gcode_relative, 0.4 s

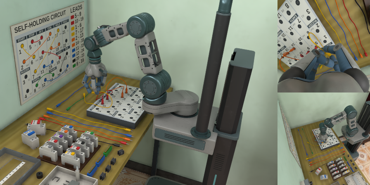R 505 52 111, -8 -1 -100, 98 18 -8, 0, tips 0 28 121, 10 0 156, 0 43 158, -10 0 157. Base. Camera -161 1314 870, 29 -83 -47, -93 -36 6

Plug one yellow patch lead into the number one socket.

G91 G1 X-15.4 Y-2.4 Z-1.8 A-4.3 B21.9 C-0.5 S0.0
M100 (middle) 0.0 10.0 2.4
